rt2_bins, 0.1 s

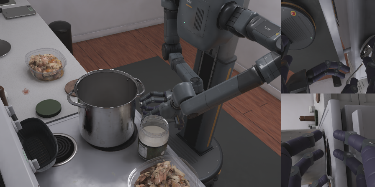R 472 84 21, 81 -54 -22, -22 8 -97, 20, tips 22 -20 176, 22 19 176, -22 19 176, -22 -19 176. L 466 223 11, 0 -37 -93, 91 -38 15, 151, tips 22 88 176, 22 -88 176, -22 -88 176, -22 88 176. Camera 1227 972 1006, -50 -61 -61, -80 59 6

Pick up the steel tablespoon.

0 128 128 128 128 128 128 221 128 128 128 128 128 128 128 128 128 128 128 128 128 128 128 128 128 128 18 128 128 128 128 128 128 128 128 128 128 128 128
